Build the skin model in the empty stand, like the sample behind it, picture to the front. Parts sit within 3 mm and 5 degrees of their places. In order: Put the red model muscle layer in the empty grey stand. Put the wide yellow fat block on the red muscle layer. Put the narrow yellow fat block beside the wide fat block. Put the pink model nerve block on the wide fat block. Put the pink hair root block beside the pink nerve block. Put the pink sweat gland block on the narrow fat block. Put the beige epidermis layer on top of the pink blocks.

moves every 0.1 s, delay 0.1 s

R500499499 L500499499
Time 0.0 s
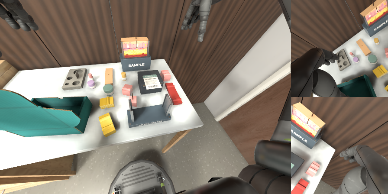C552 R545532354500600500476500597096t515488623i521606624m504606625r487607622l472604602e607527296 L441519298500600500524500403096t515512623i521394624m504394625r487393622l472396602e386502234

R500496498 L500497498
R500490497e498496501 L500491497e499500508
R500482497501500500500e497490500 L500483496501500500500e499497512
R500476497e497483499 L500477497e500492511
R500473497e495480499 L500474497e502488510
R500472498e495478499 L500473498e503485509
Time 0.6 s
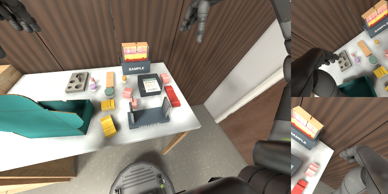C550 R545532357500600500476499597096t515488623i521606624m504606625r487607622l472604602e605528300 L440519301500600501524501403096t515512623i521394624m504394625r487393622l472396602e385506241

R499473499e496477497 L500473499e503483506
R499477500e497478497 L500476500e503483504
R500477500e498478497 L500478499e502484503
R500478499e499479497 L499478499e502484503
R499475499e498477497 L499476499e503483503
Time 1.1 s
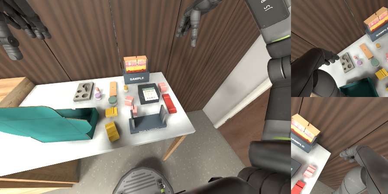C547 R543533364500600500476500597096t515488623i521606624m504606625r487607622l472604602e601531305 L439521307500600500524500403096t515512623i521394624m504394625r487393622l472396602e385511250

R499478499e498479497 L500478499e502484503
R500478499e498479497 L500478500e503484504
R500479499e499480497 L500479500e502484504
R500478500e498478498 L499478500e502484504
R499478500e498478498 L499478499e502484505
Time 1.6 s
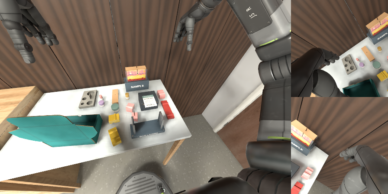C545 R542534369500600500476500597096t515488623i521606624m504606625r487607622l472604602e599533309 L438522312500600500524500403096t515512623i521394624m504394625r487393622l472396602e385516256

R499479500e499479498 L499479500e502486506
R499481499e500480498 L500482500e502488507
R500487499e500486499 L500487500e502493508
R500494499500500500500 L500494499e502500508
L499498499499500500500e501503505
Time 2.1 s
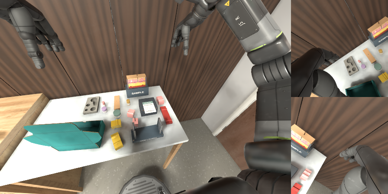C543 R541538373500600500476500597096t515488623i521606624m504606625r487607622l472604602e598536311 L437525316500600500524500403096t515512623i521394624m504394625r487393622l472396602e385523264

Le501502503
R500497499500500500500 L500498498
R500497498
hold
B499498500
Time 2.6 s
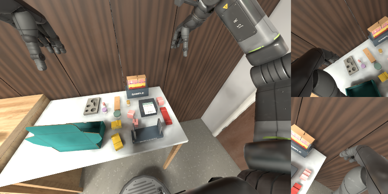C543 R541539373500600500476500597096t515488623i521606624m504606625r487607622l472604602e598536311 L437526316500600500524499403096t515512623i521394624m504394625r487393622l472396602e385524264

B498491500
B495481499
B493470498
B490461498
B488453498
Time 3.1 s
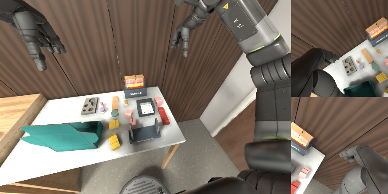C543 R541538373500600500476500597096t515488623i521606624m504606625r487607622l472604602e603536311 L437526316501600500524499403096t515512623i521394624m504394625r487393622l472396602e390523265

B486446497
B485442497
B485439497
B485439497
B485439497
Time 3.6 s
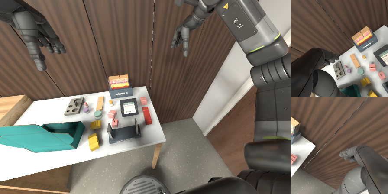C543 R541538373500600500476500597096t515488623i521606624m504606625r487607622l472604602e598536311 L436526316500600500524500403096t515512623i521394624m504394625r487393622l472396602e385524264

B485443497
B487448497
B488454498
B491464499
B493473499
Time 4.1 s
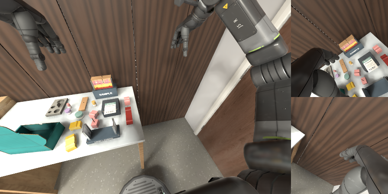C543 R540539373499600500476500597096t515488623i521606624m504606625r487607622l472604602e598536311 L436525316500600499524500403096t515512623i521394624m504394625r487393622l472396602e385524264

B496483499
hold
hold
hold
hold
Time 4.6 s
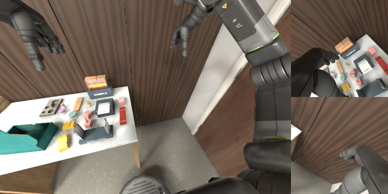C543 R540538373500600500476500597096t515488623i521606624m504606625r487607622l472604602e597536312 L436526316500600499524499403096t515512623i521394624m504394625r487393622l472396602e384524264

hold
hold
hold
hold
hold
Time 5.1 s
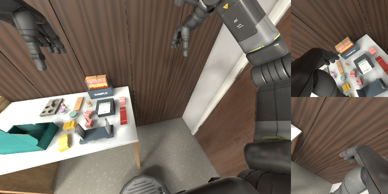C543 R541538373500600500476500597096t515488623i521606624m504606625r487607622l472604602e597536311 L437526316500600499524499403096t515512623i521394624m504394625r487393622l472396602e385524264

hold
hold
Li501500500r500511501l500502501
Li502500500m501500500r500542494l502524507
Li502500500m502500500r502563467l506554496
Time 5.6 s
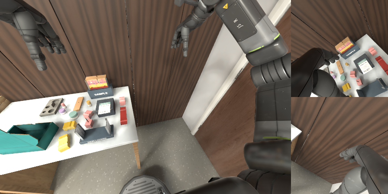C543 R541538373500600500476500597096t515488623i521606624m504606625r487607622l472604602e598536311 L437526316500600499524499403096t515512623i522395624m504394625r487401622l472398603e385524264

Lr503551448l507561468
Lr502523457l505538455
Ll501511465
Ll500500486
L500499498i501502501r500499495l500499494
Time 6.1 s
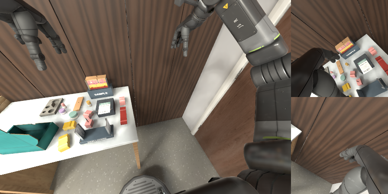C543 R541538373500600500476500597096t515488623i521606624m504606625r487607622l472604602e598536311 L437526316500600499524499403096t515512623i523394624m506394625r490461571l478462564e385524264

L501503500500498500500t500494501i501509501m500506500e500498499
L503510502500495500500t500489501i500514501m500512500e499496496
L507522506500489500500t500489501i500512500m500512500e500493495
L511534510500483500500t500488500i500510500m500512500e504488496
L514544514500478500500t500487500i500510500m500512500e509484500
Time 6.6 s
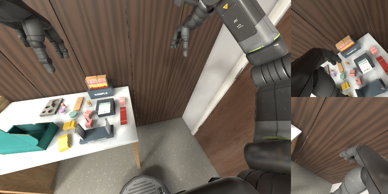C543 R541538373500600500476500597096t515488623i521606624m504606625r487607622l472604602e598536311 L438530318500600499531499405081t515502624i524408626m506404625r490460566l478461560e385522263

L516550517501475500500t500489500i500504500m500510500e516481506
L516553517501474500500t500494500i500504500m500505500e522483513
L516554517501474500500t500496500l501500499e527493523
R500499498 L516555518500474500500t501487499i499508499m500506499r500500497l501500497e530505532
L516554518500474500500t500497500i500502500m500503500r500500499l500500499
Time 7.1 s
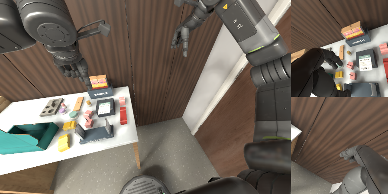C543 R541538373500600500476500597096t515488623i521606624m504606625r487607622l472604602e598536311 L446558327500600500570500429056t515488624i524418626m506417625r490460566l479461560e397516272

L516554517500473500500t500503500i500499500m501500500r500500501l500500501
L516554517501473500500
L515554517501473500500m500498500r500500501
L516554517501473500500e537531531
L515554517501474500500e538532527
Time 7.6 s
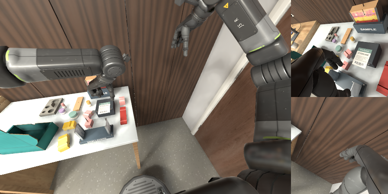C543 R541538372500600500476500597096t515488623i521606624m504606625r487607622l472604602e598536311 L454586337500600500595500469055t515488624i524418625m506418625r490460566l479461560e414529289

L516554517501474500500
L515552516500475500500
L514547515500477500500
L511538512501481500500e529539510
L507526508501487500500e519534505
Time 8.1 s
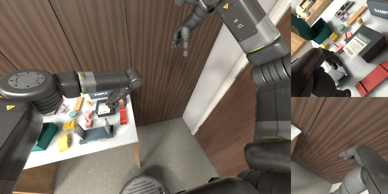C543 R541538372500600500476500597096t515488623i521606624m504606625r487607622l472604602e597536311 L462613345499600499599501511056t515489624i524418625m506418625r490460566l479461560e432548298

L503515504501492499500e511524503
hold
hold
hold
hold
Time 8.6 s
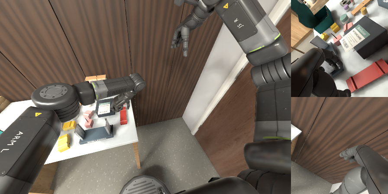C543 R540538372500600500476500597096t515488623i521606624m504606625r487607622l472604602e597536311 L464618348500600500598500521056t515489624i524418625m506418625r490460566l479461560e435554299

hold
L499499499500500500500
L499498498
hold
L499498498
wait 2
L498504501i500499500e501510500
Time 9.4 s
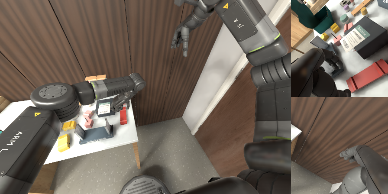C543 R540538372500600500476500597096t515488623i521606624m504606625r487607622l472604602e597536311 L464618347500600500598500521056t515489624i524418625m506418625r490460566l479461560e434554299

L497512503e504517501
L494525507e506522500
L493533511e510526499
L493538512e513530498
L494537511e516531497
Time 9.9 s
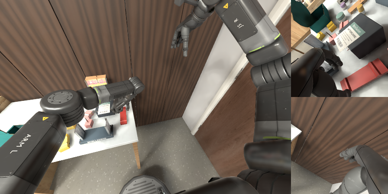C543 R540538372500600500476500597096t515488623i521606624m504606625r487607622l472604602e597536311 L462629351500600499598500521056t515489624i524417625m506418625r490460566l479461560e438565299

L495533507e514528496
L497526502t500497500i500503500m500503500
L499518499t500491500i500508500m500508500
L499511499t500498500i500501500m500502500
L499506499t500489499i500505499m500504499r500500499l500500499
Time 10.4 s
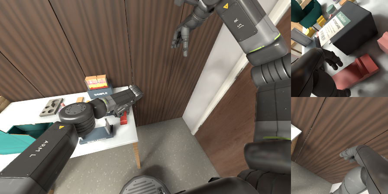C543 R540538372500600500476500597096t515488623i521606624m504606625r487607622l472604602e597536311 L460643354500600500598500521046t515484624i524422625m506423625r490460566l479461560e442575297

Lt500499500i500503500m500502500r500500499
Lt500497500i500505500m500504500r501500500
Lt500495499i500502500m500502500
Lt502478496i499508499m500508498r500500498l501500498
Lt503465489i499515497m500514495r499500497
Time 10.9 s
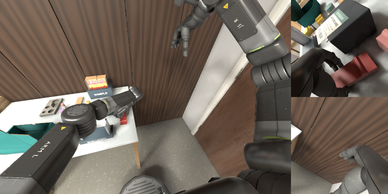C543 R540538372500600500476500597096t515488623i521606624m504606625r487607622l472604602e597536311 L460644354500600500598500521042t515481624i524425625m506425625r491460566l478461559e442575297

Lt503464487i498517496m500517494l501499497
L499494499t503464487i498521495m499519494r500500497
L499486499t503466488i498520495r500500497l501500498
L499472498500502500500t503467489i498519496m499518495l500500498
L499457498500506500500t503470490i499516496m500515495r500500497l500500498
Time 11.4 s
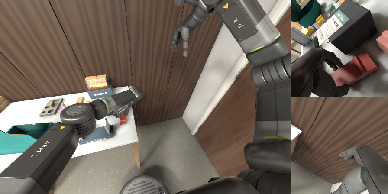C543 R540539372500600500476500597096t515488623i521606624m504606625r487607622l472604602e597536311 L460641354500600500598500521038t515478624i523425625m506425625r490460561l479460555e440573297

L498446497500514500500t502474492i499514497m500513496l500500498e475467503
L496440495500524500500t501478494i499512498m500511497r500499497l500499498e467453501
L489444487500532500500t501480495i499511498m500510497l500499498e453451494
L480452477500536500500t501481495i499510498e443457486
L470462467500539500500t501482496m500509498r500499499l500499499e433456475
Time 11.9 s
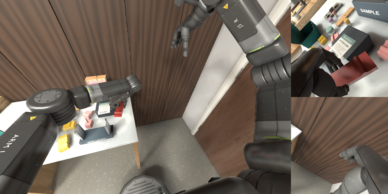C543 R540539372500600500476500597096t515488623i521606624m504606625r487607622l472604602e597536311 L457615351500600500599500484039t515479624i524425625m506425625r490459558l478459552e420552295

L463473460500540500500t501480495l500499499e429460463
L458484455499541500500t502476494i499512498m500511497e427472452
L456495454499542500500t502474493i499513498m499513497r499499499e425496441
L456503456499542500500t502473492i499513497m499513496
L458509460499540500500t502474493r500499499
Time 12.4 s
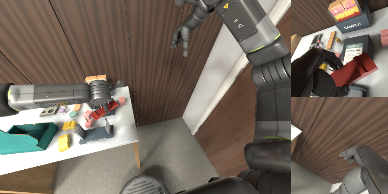C543 R541538372500600500476500597096t515488623i521606624m504606625r487607622l472604602e598536311 L438606331500600501565501424038t515479624i524425625m506425625r490458556l478458551e383543270

L464510466500535500500t502475493i499513497m500512496
L474508476500525500500
L485505485500515500500
hold
hold
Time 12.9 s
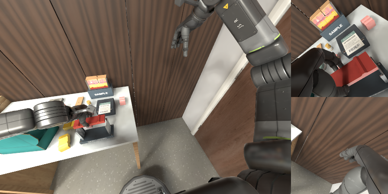C543 R541538373500600500476500597096t515488623i521606624m504606625r487607622l472604602e598536312 L425610320500600501525501403038t515479624i524426625m506426625r490457556l478458551e370547248

Lt502476494i499512498
L500499499
hold
L500502499t502477494i498511498m500511497
L500507500
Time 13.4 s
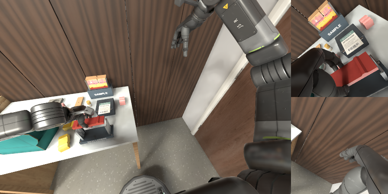C543 R541539373500600500476500597096t515488623i521606624m504606625r487607622l472604602e598536311 L425610319500600500524500403039t515479624i524426625m506426625r490457556l478458551e369547246

L501511500501500500500
L501512500e501504504
L501512500e501502503
L500513499
L500518498
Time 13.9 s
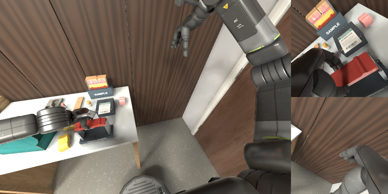C543 R541538373500600500476500597096t515488623i521606624m504606625r487607622l472604602e598536311 L425616319500600501524501403039t515479624i523426625m507426625r490457556l478458551e369550248

L500524499
L500527500
L500528499
L500527499
L500525499e503510506
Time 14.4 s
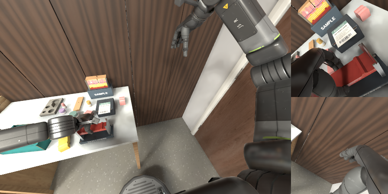C543 R541538373500600500476500597096t515488623i521606624m504606625r487607622l472604602e598536311 L425629319500600501524501403039t515479624i523426625m507426625r490457556l478458551e370557250

L500520499
L500515499
L500510499
L500507499
L500503499
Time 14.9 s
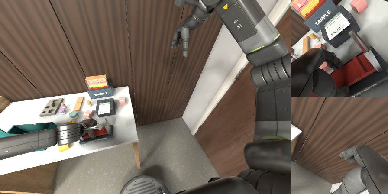C543 R541539373500600500476500597096t515488623i521606624m504606625r487607622l472604602e598536311 L425638319500600501524501403039t515479624i523426625m507426625r490457556l478458551e371560252

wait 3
Lt501485497i500507499m499507498
Lt500497500i500501500m500501500
Lt500501500i500499500m500499500
Lt500501500i500498500m500499500
Lt500501500i500498500m500498500
L500500499t500502500i500498500m500498500
Lm500498500
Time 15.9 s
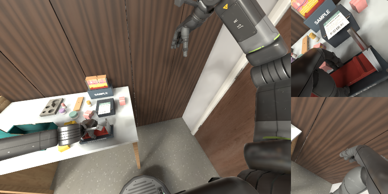C543 R541539373500600500476500597096t515488623i521606624m504606625r487607622l472604602e598536311 L425639319500600501524501403044t515482625i523423626m506423625r490457556l478458551e371560252

Li499500500m500499500
L500496499t500505500i500497500m500497500r500502503l500501501
L500488499t500506500i500495500m500496500r500502506l501502505
L500476499r500501505l500502504
L500462499r500500503l501502504
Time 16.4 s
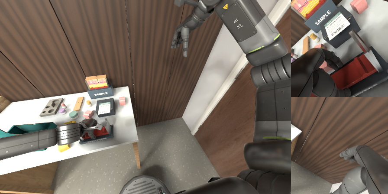C543 R541539373500600500476500597096t515488623i521606624m504606625r487607622l472604602e598536311 L425635319500600501524501403055t515488625i523418626m506419625r490459561l478460555e371558251

L500452499500499500500r500500502l500501504e497477493
L500447499r500500502e497474492
Re500500500 L495450499500494501500t500504500i500496500m500496500r500500502l500499503e499475494
L483457499499481503500t500505500i500495500m500495500r500500502l501500502
L472471497497469504500r500500502
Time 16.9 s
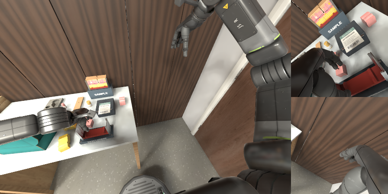C543 R541538373500600500476500597096t515488623i521606624m504606625r487607622l472604602e598536311 L423613319499600502530502405060t515491625i523415626m506416625r490459564l478461559e369549248

L464485497496461504500
L461495497496458504500m500499500r500500501e508495516
L459501497495457505500e509496518
L458503497495456505500e509498518
L459506497494456503500e509503518
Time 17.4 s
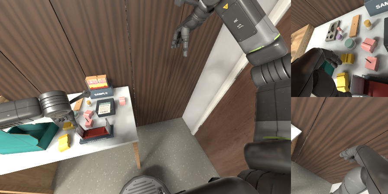C543 R541538373500600500476500597096t515488623i521606624m504606625r487607622l472604602e598536311 L402608317494599490588500452066t515494625i523413626m507413625r490459565l479461560e373544254

L460508497494456502500e508506516
L462512496494457501500e510500517
L463515495493457501500e511496517
L464514495494458500500e511497517
L469514495495463499500
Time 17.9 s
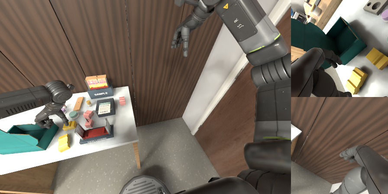C543 R541538373500600500476500597096t515488623i521606624m504606625r487607622l472604602e598536311 L384614315506597478597500526066t515494625i523413626m507413625r490459565l479461560e377544262

L478512495497473499500
L487507497498483499500
L494503498499492500500
hold
hold
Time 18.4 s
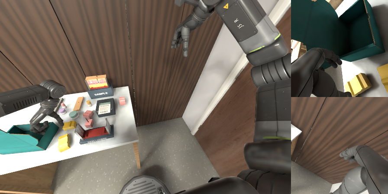C543 R541538372500600500476500597096t515488623i521606624m504606625r487607622l472604602e598536311 L378618314513597478585500552066t515494625i523413626m507413625r490459565l479461560e379548265

hold
hold
hold
L501499499
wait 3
L506504497t500496500i500504500m500504500
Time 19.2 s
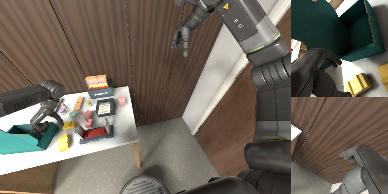C543 R541538373500600500476500597096t515488623i521606624m504606625r487607622l472604602e598536311 L378618314513597478586500552066t515494625i523413626m507413625r490459565l479461560e379548265

L513511494t500495500i500502500m500503500l500500499
L519520490t501483499i500508500m500508499r500500498l500500498
L518526488t500498500i500502500m500502500r500500501l500499500
L509530488t500489499i500507500m500506499r499500500l500499499
L497530490t499507500i500498500m500498501r500500501l500500501e499511499
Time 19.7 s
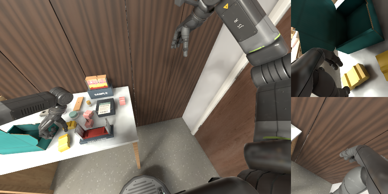C543 R541538373500600500476500597096t515488623i521606624m504606625r487607622l472604602e598536311 L384629310513597478586501552050t515484624i523419626m506419625r490459565l479461559e378553265

L493529493e500511500
L494527496t500499500i500503499m500502500e502510502
L497521498t500495500i500510500m500508500
L499515498i500511500m500511500
L501508499t500496500i500504500m500505500
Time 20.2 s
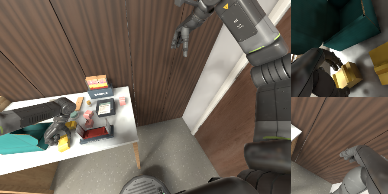C543 R541539373500600500476500597096t515488623i521606624m504606625r487607622l472604602e598536311 L382642308513597477586500552042t515483624i523426626m506425626r491459566l479461560e379558266

Lt501494499i500502499m500502499
Lt502479495i499508498m500507497r500500498l500499498
Lt503466490i499515497m499514495r500500497l501500497
Lt504463488i498519496m499517494l501500497
Lt503464488i498520495m499519494r499500497l501500497
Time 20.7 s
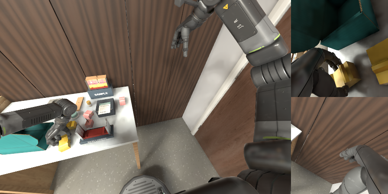C543 R541539373500600500476500597096t515488623i521606624m504606625r487607622l472604602e598536311 L382642308513597478586500552038t515479624i523426625m506426625r491460563l479461557e379558266

Lr499500497
L500494499t503469490i499517496m500516495l500500498
L500486499t503472492i499515497m500514496r500499497l500500498
L503474501501504500500t502476494i499513497m499512496l500500498
L509463505500511500500t502479495i499511498m499510497r500499497l500499498
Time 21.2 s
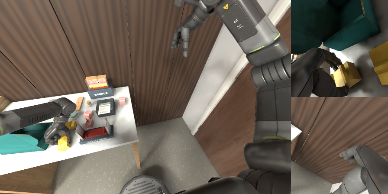C543 R541539373500600500476500597096t515488623i521606624m504606625r487607622l472604602e598536311 L383638309513597478586500550038t515480624i524427625m507426625r490459559l479460554e378556265

L512460507500522500500t501482496i499510498m499509497l500499498
L511466507500533500500t501484497m500508498r500499498e496476493
L508472505500541500500i499509499l500499499
L506475504500544500500t501481496i499510498m500509497r500499499
L505476503500546500500t502479495m500510497r500499499l500499499
